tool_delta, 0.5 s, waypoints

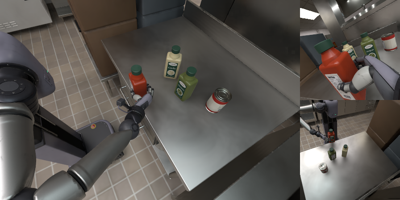R -35 472 350, -36 25 90, 93 -1 37, 52, tips 11 7 104, 17 71 106, 3 72 105, -11 72 102. Camera 1495, 2 85 52, 100 -2 0

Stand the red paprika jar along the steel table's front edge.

R523526618509502497485t505535491i499480497m501489498r500493499
